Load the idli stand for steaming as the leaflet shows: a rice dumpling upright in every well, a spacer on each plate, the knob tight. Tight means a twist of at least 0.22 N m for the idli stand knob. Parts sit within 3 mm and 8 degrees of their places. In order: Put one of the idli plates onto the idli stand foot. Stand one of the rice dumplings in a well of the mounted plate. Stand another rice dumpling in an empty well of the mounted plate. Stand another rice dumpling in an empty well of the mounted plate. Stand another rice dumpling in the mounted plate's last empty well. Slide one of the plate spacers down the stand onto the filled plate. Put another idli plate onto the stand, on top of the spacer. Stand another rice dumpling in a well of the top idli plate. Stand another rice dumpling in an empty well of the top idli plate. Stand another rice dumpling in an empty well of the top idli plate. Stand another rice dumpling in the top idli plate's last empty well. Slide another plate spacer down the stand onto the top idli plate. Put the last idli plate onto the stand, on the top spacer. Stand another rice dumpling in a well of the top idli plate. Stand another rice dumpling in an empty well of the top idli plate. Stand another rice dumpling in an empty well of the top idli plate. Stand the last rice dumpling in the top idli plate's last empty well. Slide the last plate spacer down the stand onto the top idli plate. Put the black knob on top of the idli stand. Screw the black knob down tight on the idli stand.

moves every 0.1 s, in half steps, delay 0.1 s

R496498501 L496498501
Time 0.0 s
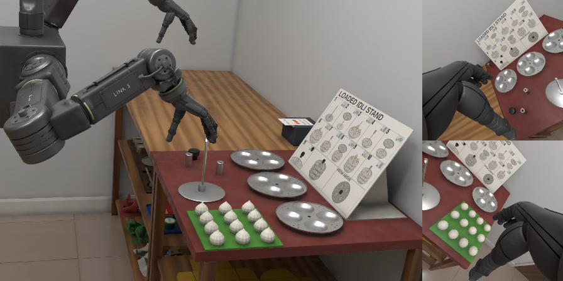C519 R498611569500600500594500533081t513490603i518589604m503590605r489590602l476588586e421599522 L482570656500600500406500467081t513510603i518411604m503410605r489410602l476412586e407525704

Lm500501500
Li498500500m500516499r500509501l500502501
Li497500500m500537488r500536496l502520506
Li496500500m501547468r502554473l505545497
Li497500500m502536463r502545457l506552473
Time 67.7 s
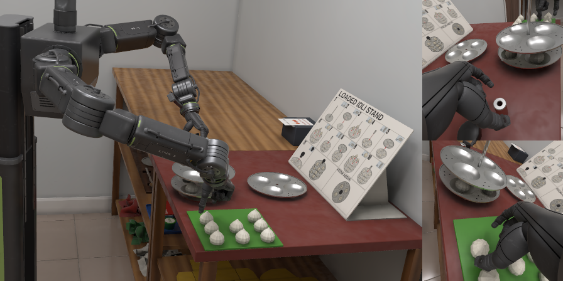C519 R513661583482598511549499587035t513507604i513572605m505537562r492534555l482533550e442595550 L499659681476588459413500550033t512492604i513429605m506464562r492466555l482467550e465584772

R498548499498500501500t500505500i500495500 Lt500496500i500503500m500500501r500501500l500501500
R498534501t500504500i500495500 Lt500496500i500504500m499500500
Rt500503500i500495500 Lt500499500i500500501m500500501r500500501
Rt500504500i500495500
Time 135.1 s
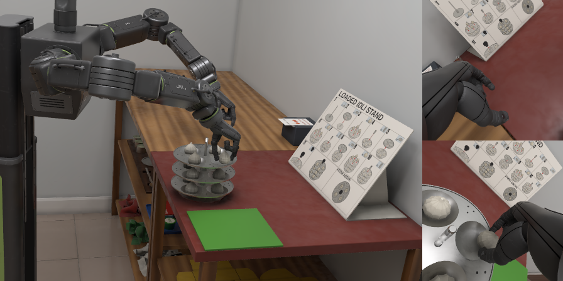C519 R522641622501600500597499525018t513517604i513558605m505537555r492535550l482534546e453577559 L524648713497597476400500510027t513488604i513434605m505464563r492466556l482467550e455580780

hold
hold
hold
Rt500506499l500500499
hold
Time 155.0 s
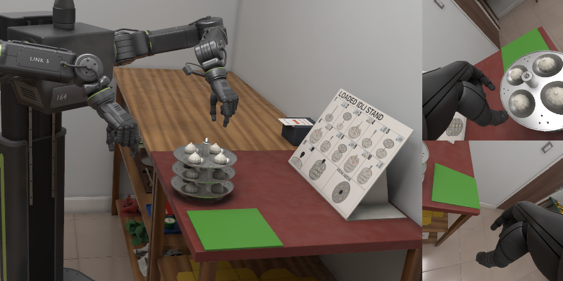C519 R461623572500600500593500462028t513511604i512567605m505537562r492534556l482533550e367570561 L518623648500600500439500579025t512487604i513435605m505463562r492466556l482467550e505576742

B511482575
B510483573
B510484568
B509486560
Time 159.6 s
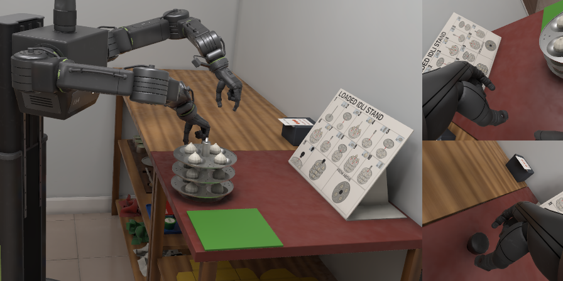C519 R502660696500600500579500561036t513506604i512572605m505537562r492534556l482533550e468593611 L524623685500600500413500550025t512487604i513435605m505463562r492466556l482467550e476576767

R496512499500492500500t500506500i500495500e499526496
R496524499502482499500e497546490
R496534499502476499500i500495500e495556485
R498534499502476499500t500504500i500495500e494556487
R498524499t500504500i500495500e495540491
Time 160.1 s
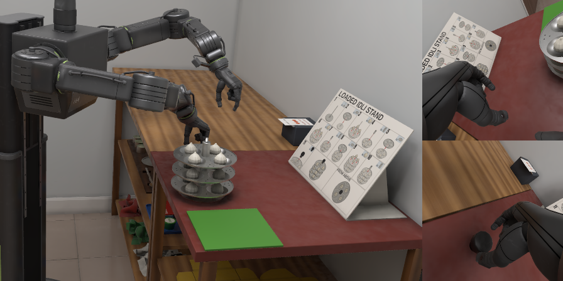C519 R502663696500600500575500567029t513511604i512568605m505537562r492534556l482533550e468598609 L524623685500600500414500550025t512487604i513435605m505463562r492466556l482467550e476575767

R498512499500492500500i500495500e497522497
Rt499504500i500495500e498512499
Rt499504500i500495500
Rt500504500i500499500
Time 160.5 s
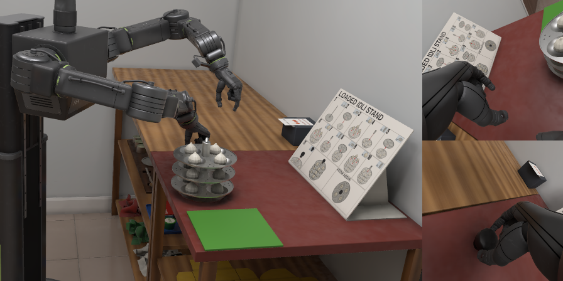C519 R502666696500600500570500572022t513515604i512562605m505537562r492534556l482533550e467603608 L525623685500600500413500550025t512487604i513435605m505463562r492466556l482467550e476576767

R498496499i501495499r500500499
R498484499t501510498i501488497m500500498r500500498l500500498e499504496
R498470499t501517496i502482495m500500497r500500497e498508494
R498472499t502518496e498508494
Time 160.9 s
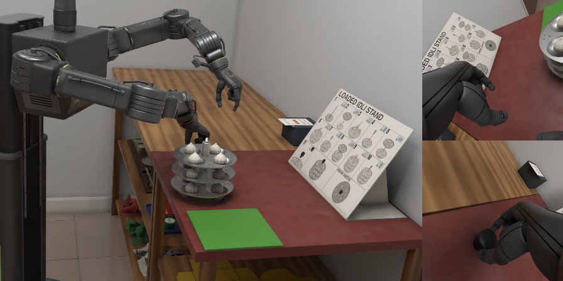C519 R502665696500600500570500572020t513516604i513560605m505537561r492534555l482533549e467604607 L525623685500600500414500550025t512487604i513435605m505463562r492466556l482467550e476576767

R498482499t502518496i503482496m500500497r500500498l501500498
Rr500500498
Rm500500497r500500498l501500498
Rr500500498l500500498
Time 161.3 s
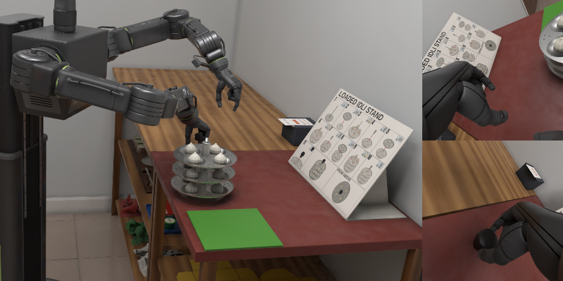C519 R502662696500600500570500572019t513517604i514560605m505537558r492533552l483533547e467605607 L524623685500600500413500550025t512487604i513435605m505463562r492466556l482467550e476576767

hold
R498494499i501482495m500500498r500500498l500500498 L498494499
R498486499e500490500 L498486499e502488499
R498470499e500474500 L498472499e502474499
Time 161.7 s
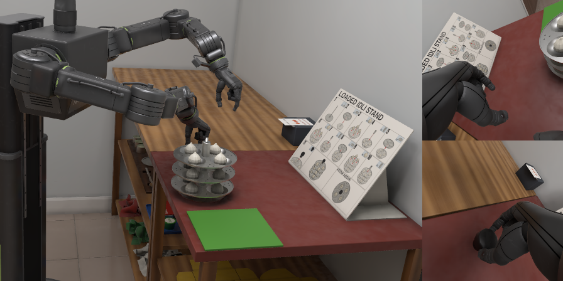C519 R502662696500600500570500572019t513516604i513560605m505537555r492533550l483533545e467605607 L525623685500600500413500550025t512487604i513435605m505463562r492466556l482467550e476576767

R498456499m500501498r499501498l500501499e500458500 L498456499e502456499
R498440499e500446500 L496442499e501446498
R496428499e502438499 L496428499e499440498
R498434499e502442499 L496434499e499444498
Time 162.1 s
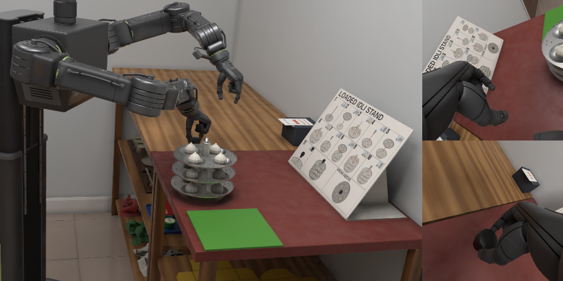C519 R502653696500600500570500572020t513516604i512560605m505538553r491534548l482534543e467596607 L524614685500600500413500550025t512487604i513435605m505463562r492466556l482467550e476567767

R498446499e500450500 L497446497e501452498
R498452499e500454500 L497452497e503454497
R498454499e500454500 L498452499e504454499
R498446499e500448500 L498446499e502448499
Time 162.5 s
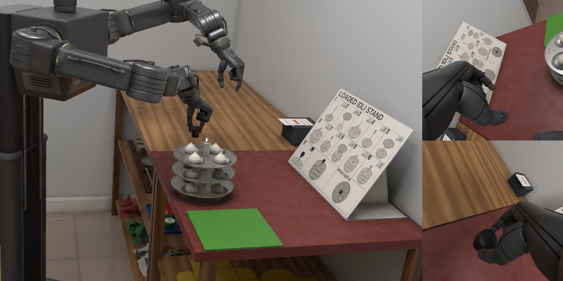C519 R502644696500600500570500572020t513516604i512560605m505538553r491534548l482534543e467588607 L525605685500600500413500550025t512487604i513435605m505463562r492466556l482467550e476559767

R496446499e500446500 L498446499e502446499
R496442499e500444500 L498442499e501444498
R498444499e500446500 L498444499e501446498
R498446499e500448500 L498446499e502448499
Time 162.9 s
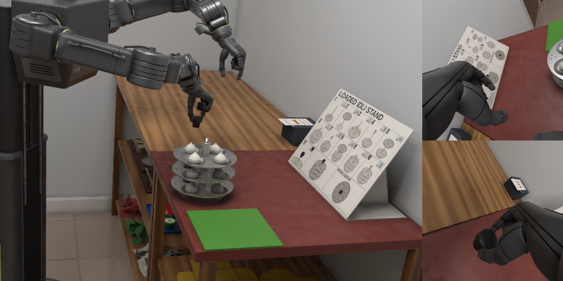C519 R502635696500600500570500572020t513516604i512560605m505538553r491534548l482534543e467579607 L525596685500600500414500550025t512487604i513435605m505463562r492466556l482467550e476550767

R498448499e500448500 L498448499e502448499
R498452499e498450501 L496452499e502450499
R498462499e499458502 L495462497e502456499
R498476499 L495476497e502472499
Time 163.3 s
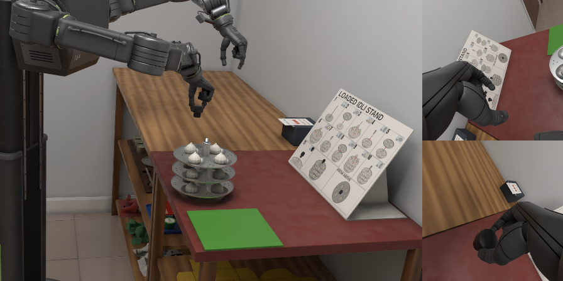C519 R502627696500600500570500572020t513516604i512560605m505538553r491534548l482534543e467570607 L524588685499600500413500550025t512487604i513435605m505463562r492466556l482467550e476541767

hold
hold
hold
R501494460500476500500
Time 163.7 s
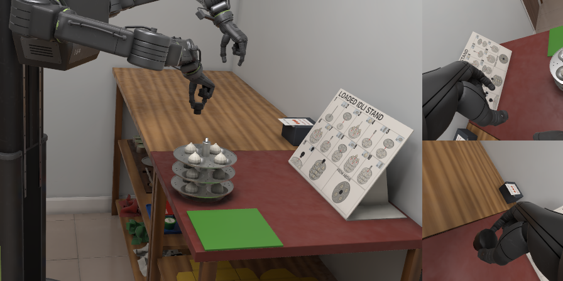C519 R502626696500600500570500572020t513516604i512560605m505538553r491534548l482534543e467569607 L524587685499600500413500550025t512487604i513435605m505463562r492466556l482467550e476540767

R504490422500454500500
R510486385500434500500t500519495r500501499l500501500
R512484365500424500500
R515484358502418499500
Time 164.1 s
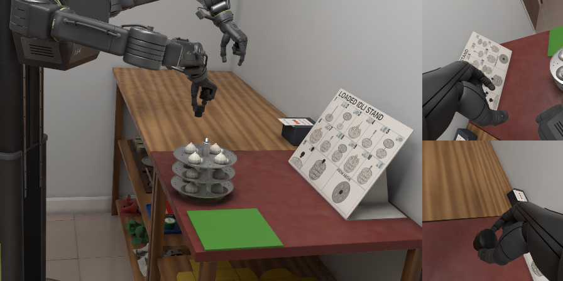C519 R503625681500600499545501590019t512517604i512560605m505538553r491535547l482535543e464566593 L524587685500600500414500550025t512487604i513435605m505463562r492466556l482467550e476540767

R515484360502416501500
R513484361502416501500
R513484361502414501500
R513484359502414501500e487508479
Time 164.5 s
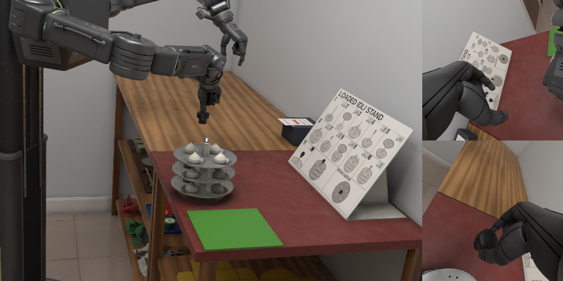C519 R507623658500600499499501600019t512517604i512560605m505538553r491535547l482535543e458570582 L524587685500600500413500550025t512487604i513435605m505463562r492466556l482467550e476540767

R511486359502414501500e500484494 L498498499
R509490368501420502500e507464504
R508494385501430502500e518440518
R507496423501454502500e519440523
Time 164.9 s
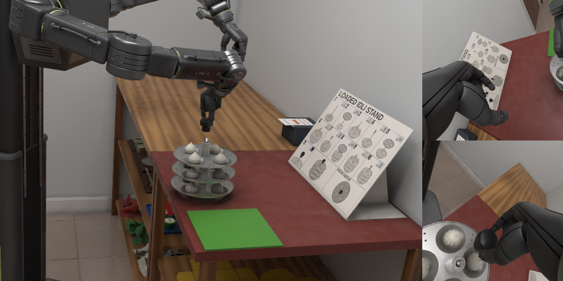C519 R509622639500600500459500591019t512517604i512560605m505538553r491535547l482535543e458568580 L525587685500600500413500550025t512487604i513435605m505463562r492466556l482467550e476540767

R504494457500476500500t502518496r500501500
hold
hold
hold
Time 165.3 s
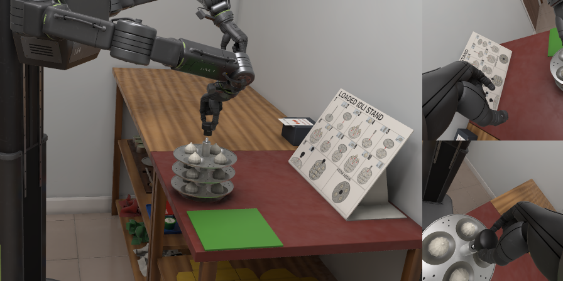C519 R510621631500600501446499584019t512517604i512560605m505538553r492536547l482535543e460561582 L525587685500600500414500550025t512487604i513435605m505463562r492466556l482467550e476539767

R498498499498500501500
hold
hold
hold
hold
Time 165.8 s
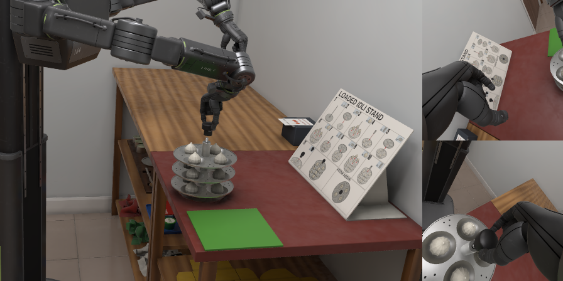C519 R510621631499600500446500584019t512517604i512560605m505538553r492536547l482535543e460560582 L524587685500600500414500550025t512487604i513435605m505463562r492466556l482467550e476539767

hold
R494498500
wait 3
R496506499
R496512499e504504507
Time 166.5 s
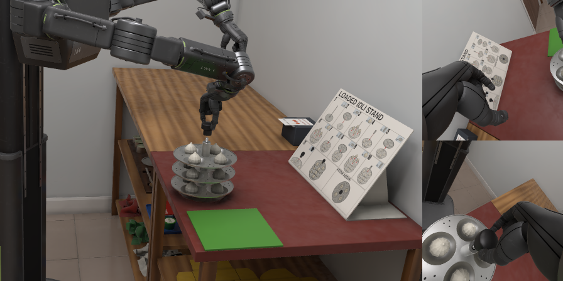C519 R509621631499600500446500584019t512517604i512560605m505538553r492536547l482535543e460560582 L525587685500600500413500550025t512487604i513435605m505463562r492466556l482467550e476539767

R496518499e507502510
R498518499e508500512
R498516499
R498514499
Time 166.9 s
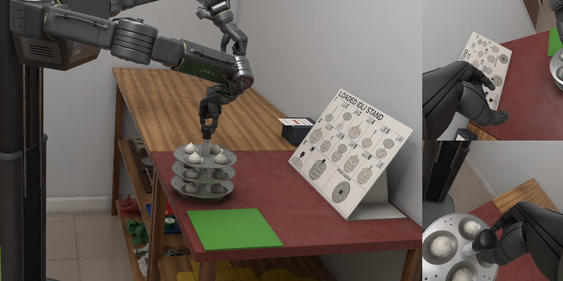C519 R509624631499600500446500584019t512517604i512560605m505538553r492536547l482535543e460560583 L525587685500600500413500550025t512487604i513435605m505463562r492466556l482467550e476540767

hold
Rt503518496
hold
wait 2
Re498520499
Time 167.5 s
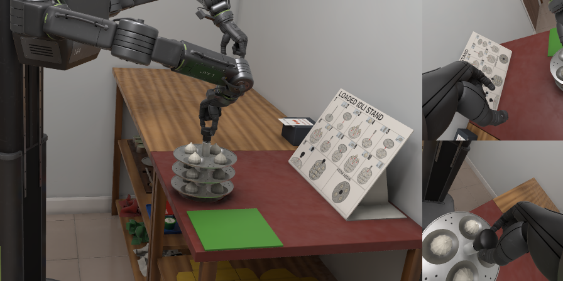C519 R509626632499600500446500584019t512517604i512560605m505538553r492536547l482535543e461561583 L524587685500600500413500550025t512487604i513435605m505463562r492466556l482467550e476540767

Rt503517496i503483495
R495504497502514499500
R497506497501536498500
R496508495499570498500
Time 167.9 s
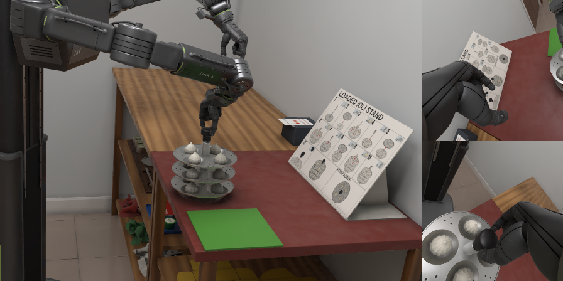C519 R509626632500600500449500586020t512517604i513560605m505538553r492536547l482535543e460563582 L525587685499600500413500550025t512487604i513435605m505463562r492466556l482467550e476540767

R496506495499604498500
R496506495500628500500
R496506495502638499500
R497506497504624499500e467432460
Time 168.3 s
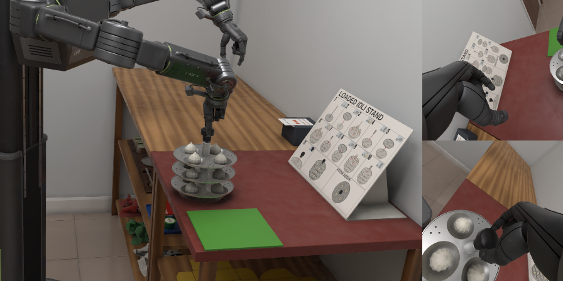C519 R510626631500600498514502599019t512518604i513561605m505538553r492536547l482535543e451559568 L524587685500600500413500550025t512487604i513435605m505463562r492466556l482467550e476540767

R495504497504598499500
R496504499504574499500
R496506499502562499500
R495506497502558499500e519408551
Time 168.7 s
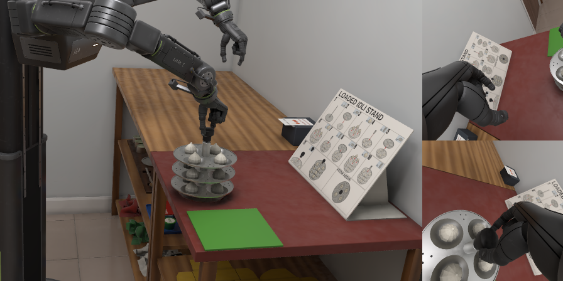C519 R510626631501600499560500580019t512517604i513560605m505538553r492536547l482535543e450545568 L524587685500600500414500550025t512487604i513435605m505463562r492466556l482467550e476540767

R491506498501562502500e510454526
R491506498501572502500e497522490
R495506497500582500500e491564469
R498504494501598498500t506515497i502483496e501570483
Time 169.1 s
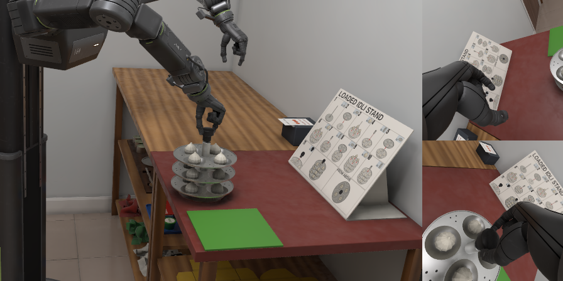C519 R509626632499600499585502552019t510518604i512561605m505538553r492536547l482535543e450542569 L525587685499600500414500550025t512487604i513435605m505463562r492466556l482467550e476540767

R496504495501616496500
R498504499501632496500e536546537
R498506501499640498500e555524573
R496506501499642498500e565482608
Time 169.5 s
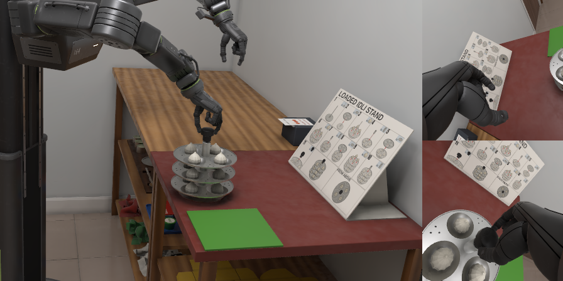C519 R509626631499600500599501486019t514518604i512561605m505538553r492536547l482535543e454550573 L524587685500600500413500550025t512487604i513435605m505463562r492466556l482467550e476540767

R496506501498642499500t501514497e565450635
R498506499496642499500e558440654
R498504499496644499500e545452653
R498504499498624499500e530468631
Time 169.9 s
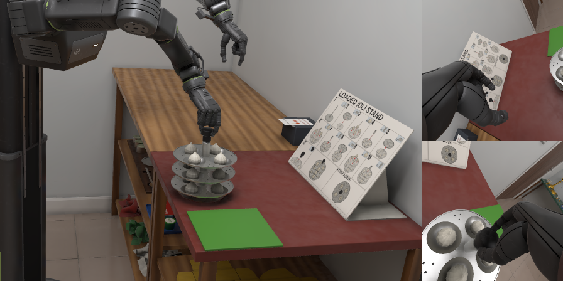C519 R509626631499600501566501425019t514518604i512561605m505538553r492536547l482535543e462543589 L524587685500600500413500550025t512487604i513435605m505463562r492466556l482467550e476540767

R498504499498582499500t500515496i503483496
R498504499
hold
hold
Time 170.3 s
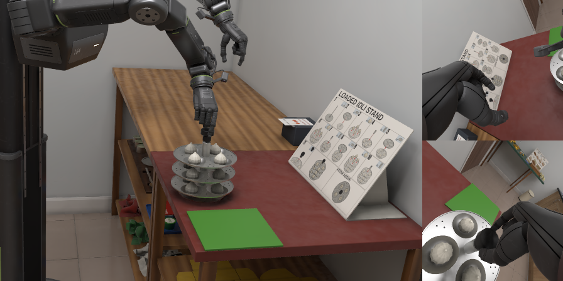C519 R509626631500600500527500404019t512517604i513560605m505538553r492536547l482535543e465539605 L524587685500600500414500550025t512487604i513435605m505463562r492466556l482467550e476540767

hold
R496502499t502513498i501487497
R495500497500494500500t501505499i501495499
R497500497502468501500t500499500i500501500
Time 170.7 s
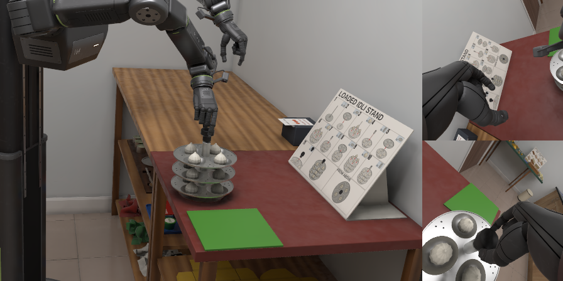C519 R509626631500600499526499404020t512517604i513560605m505538553r492536547l482535543e465539605 L524587685500600500413500550025t512487604i513435605m505463562r492466556l482467550e476540767

R497500497507436502500t500499500i500501500e487478464
R497502497510400505500t499498500i500502500e478478431
R497500497511376509500t499498500i500502500e468502391
R498498499510362512500t499495500i500505500m500500501r500500501l500500501e459526368
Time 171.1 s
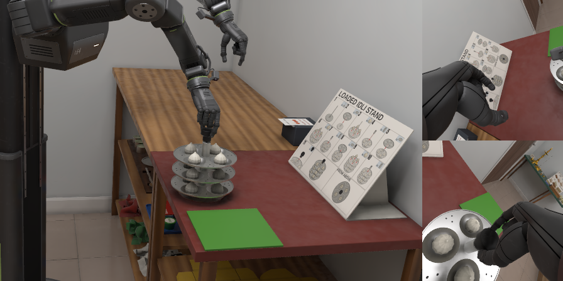C519 R510627631496600503567505426024t512514604i513563605m505538553r492536547l482535543e462536596 L525587685500600500414500550025t512487604i513435605m505463562r492466556l482467550e476540767

R498498499508356512500m500499504
R500498500506356513500i500504500m500498506r500498505l500498504e454530393
R500498500503356512500m500499506r500499503l500499503
R501498502501360512500m500500505
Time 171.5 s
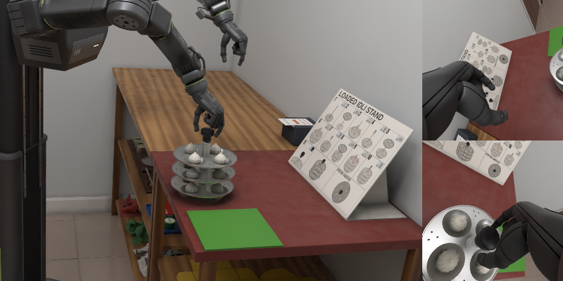C519 R509627631486599498599514498029t512510604i513568605m505536559r492534551l482533546e456540578 L524587685500600500413500550025t512487604i513435605m505463562r492466556l482467550e476540767

R501498502501366510500r500500502l500500501
R501498504498368509500m500500502l500500501e492548473
R501498504497368509500t501500501
R499498502494362508500m500500501r500500502l500500501
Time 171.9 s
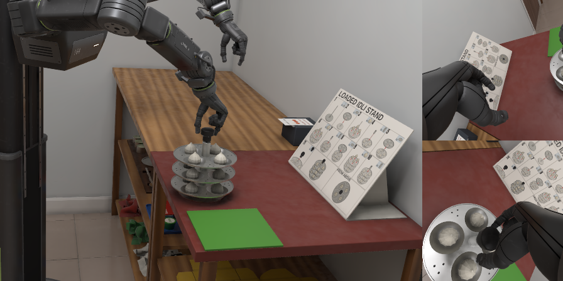C519 R509627631485598484572522566030t512510604i513569605m505536562r492534553l481534548e454545573 L524587685500600500413500550025t512487604i513435605m505463562r492466556l482467550e476540767

R494498502493358506500l500500501
R493498504495354504500r500500502
R490498503499354502500l501500501e526546538
R490498503501354502500l501499502e532532551
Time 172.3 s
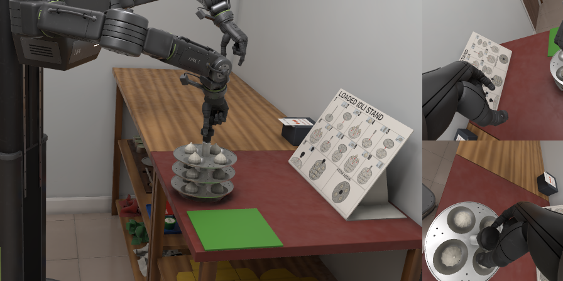C519 R509627631500596474501526596030t513510605i513569605m505536562r492534555l481534549e456556576 L525587685500600500413500550025t512487604i513435605m505463562r492466556l482467550e476540767

R492500500502354501500e535504561
R493500498500354500500e536476573 Le503502497
R494498495500354500500e535466577
R496496495499356498500e531460576
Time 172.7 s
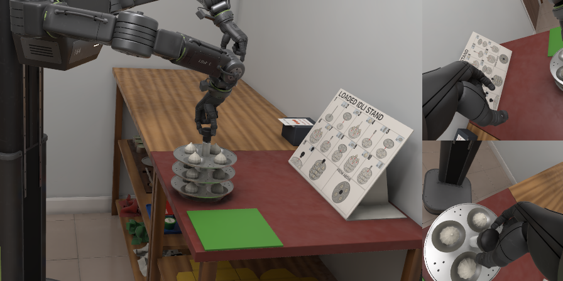C519 R509627631519597483429525566030t513510605i513569605m505536562r492534555l482533550e462555586 L525587685500600500413500550025t512487604i513435605m505463562r492466556l482467550e476540767

R496496495500356500500e525454578
R496496493498354501500e518446576
R497498490498354499500e515446571
R498498492498384499500e508462550
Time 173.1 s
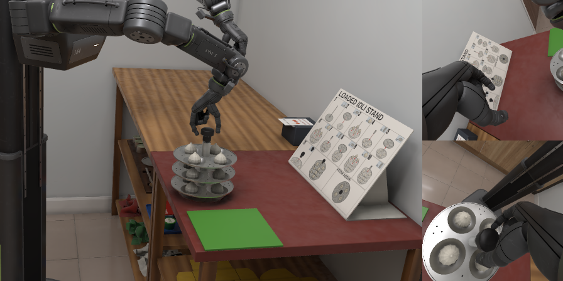C519 R509627632526597503404526492030t513510605i513569605m505536562r492534555l482533550e465547597 L525587685500600500413500550025t512487604i513435605m505463562r492466556l482467550e476540767

R498498492498428501500e505480530
R498498494
hold
hold
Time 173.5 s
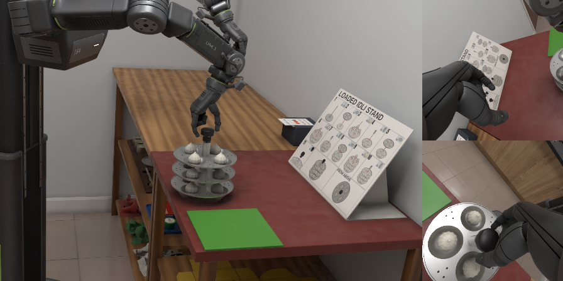C519 R509627631523597511411525463030t513510605i513569605m505536562r492534555l482533550e466544601 L524587685500600500413500550025t512487604i513435605m505463562r492466556l482467550e476540767

hold
R498496499499502498500t500503500i500496501
R498496501499502496500t500505500i500495501
R498496499499504496500i500495500
R498496499499506498500t500505500i500494500
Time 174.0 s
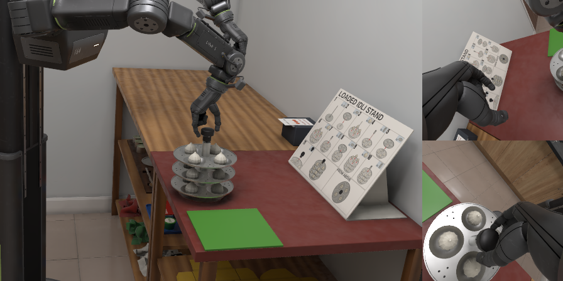C519 R509626631524597510411526463027t513512605i513566606m505536562r492534555l482533550e466543601 L525587685500600500413500550025t512487604i513435605m505463562r492466556l482467550e476540767

R498498499500508500500t500504500i500498500
R498498499500508500500t500505500
R498498499500508500500t500503499i500494499
R496498499500512500500t501509498i501487497m500500498r500500499l500500498
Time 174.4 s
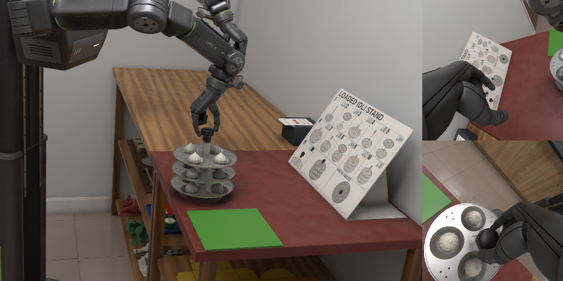C519 R509626631525597508409526467022t513516605i513565606m505536562r492534555l482533550e465543601 L525587685500600500414500550025t512487604i513435605m505463562r492466556l482467550e476540767

R496500499500528500500t501514497i502481496m500500497r500500497
R496502501500552500500t501516496i502481495l501500498
R497504503499588498500t502517496m500500497l501501498e498514486
R499502504501616498500m500500497r500500498
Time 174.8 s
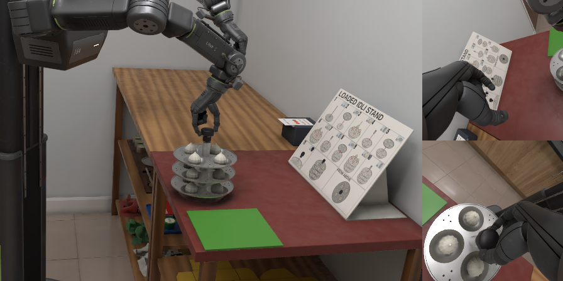C519 R509626631526597503405526485020t512516604i513562605m505536560r492534553l482533548e465545599 L524587685500600500413500550025t512487604i513435605m505463562r492466556l482467550e476540767

R499502504501636498500i502483496r500500498l500500498e491520455
R501502504502642499500m500500497r500500498l500500498e484528438
R502502501502646499500e481536428
R502502501502646499500m500500498r500500498l500500498
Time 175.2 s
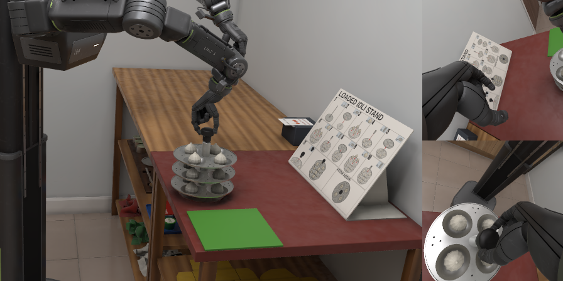C519 R509627632522596484420527554020t512516604i513562605m505537556r492534551l482533546e463548591 L524587685500600500414500550025t512487604i513435605m505463562r492466556l482467550e476540767

R504502501502646499500m500500498r500500498
R504500499502646499500
R505502496502648499500
R505500496501648498500m500501499r500501499l500501499e478466469
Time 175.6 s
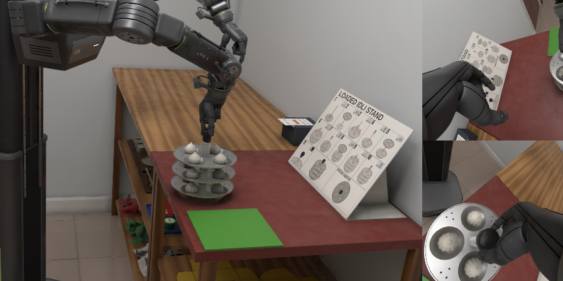C519 R509627632503596473486527595020t512517604i513562605m505537554r492534549l482533544e459546582 L524587685500600500413500550025t512487604i513435605m505463562r492466556l482467550e476540767

R503502495501646498500e480470475
R502500493501646498500e484478480
R500502494502646499500e490490486
R500500492502646499500r499501499l500501499e494510485
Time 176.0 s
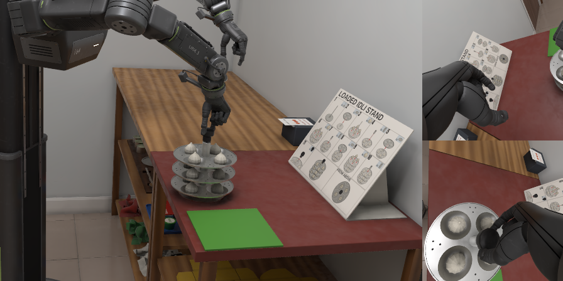C519 R510627632482596479562528574020t513517604i513562605m505538553r492535548l482534543e456541579 L524587685499600500413500550025t512487604i513435605m505463562r492466556l482467550e476540767

R500500492499646498500e502508499
R500500492499646496500e508500514
R498500492499646496500e518496532
R496502493497646497500e523498543
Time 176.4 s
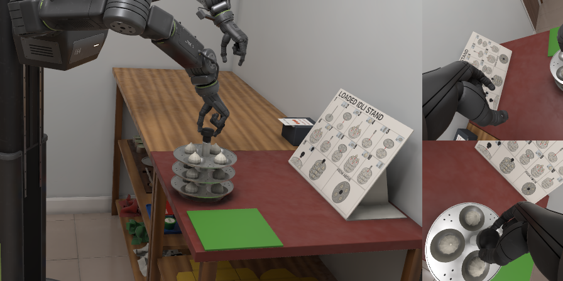C519 R510627631472596497595528514021t512517604i513562605m505538553r491536547l482535543e456542578 L525587685500600500413500550025t512487604i513435605m505463562r492466556l482467550e476540767

R493502492498646499500e525498549
R494502493498646499500e525504551
R492500494498646501500e527506557
R490502495498646501500e525508557
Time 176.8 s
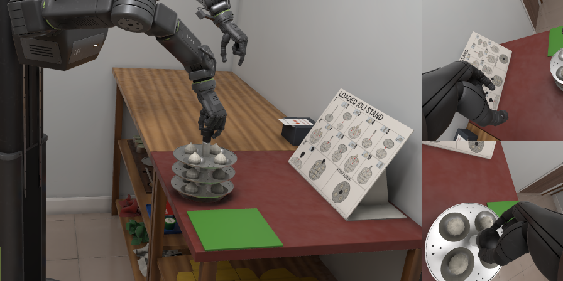C519 R510627631482596520568527432021t512517604i513562605m505538553r491536547l482535542e461541587 L524587685500600500414500550025t512487604i513435605m505463562r492466556l482467550e476540767

R489502497498646501500e524504562
R489502499498646501500e521498565
R489500499499646502500e519496565
R490500501499638502500e515496558
